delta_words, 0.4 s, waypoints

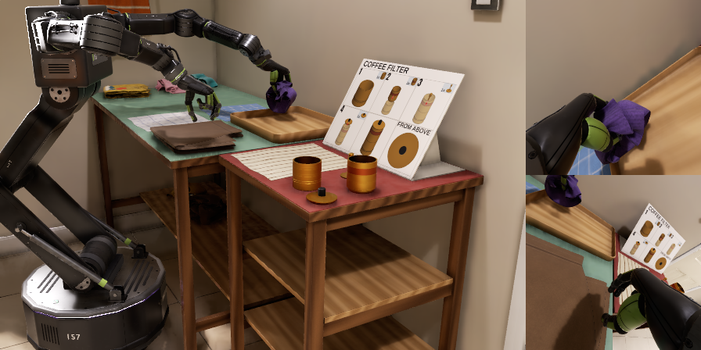R -187 358 1661, 8 100 2, 98 -8 16, 39, tips 15 20 125, 24 74 126, 6 74 125, -10 41 66, -21 39 59. L 67 358 2059, 10 99 5, -88 11 -46, 11, tips 20 -36 123, 23 -63 125, 7 -61 125, -10 -43 56, -22 -41 51. Base. Camera 1243, 0 31 95, 100 1 0

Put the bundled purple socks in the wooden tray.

R right 0 ccw 1 close 1t500500500i500500500m500500500r500500500l500500500 L right 21 down 45 near 2 cw 1 close 11t498478491i499513496m499511495r500500500l501501501 B500500500
